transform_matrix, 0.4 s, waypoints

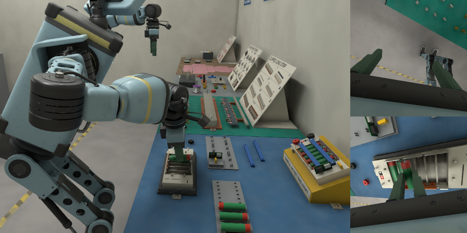R 371 -355 857, 17 24 -95, -18 -94 -27, 17. L 365 446 1071, 0 0 -100, 0 -100 0, 110. Base. Camera 220 -1155 1257, 16 93 -32, 99 -16 2
right matrix: 0.968 -0.184 0.171 0.371 -0.222 -0.944 0.243 -0.355 0.117 -0.273 -0.955 0.857; gripper: 0.017
left matrix: 1.000 0.000 -0.001 0.365 0.000 -1.000 0.001 0.446 -0.001 -0.001 -1.000 1.071; gripper: 0.110
base: 0.000 0.000 0.000

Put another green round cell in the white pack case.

right matrix: 0.968 -0.183 0.171 0.371 -0.222 -0.944 0.243 -0.354 0.116 -0.273 -0.955 0.848; gripper: 0.011
